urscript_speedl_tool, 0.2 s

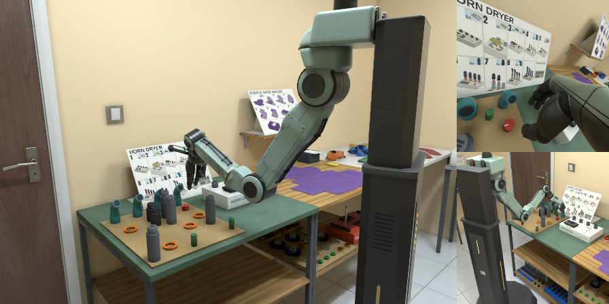R -173 451 1471, -16 99 3, 17 -1 99, 46, tips 19 24 148, 31 89 150, 8 89 150, -13 49 80. Base. Camera 584, 0 21 98, 100 2 0

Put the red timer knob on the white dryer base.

speedl(in_tool([0.050, -0.034, 0.132, -0.02, 0.04, 0.19]), a=5)
rq_move(153)
set_thumb([0.000, 0.000, 0.000])
set_index([0.000, 0.000, 0.000])
set_middle([0.000, 0.000, 0.000])
set_ring([0.000, 0.000, 0.000])
set_base([0.000, 0.000, 0.00])
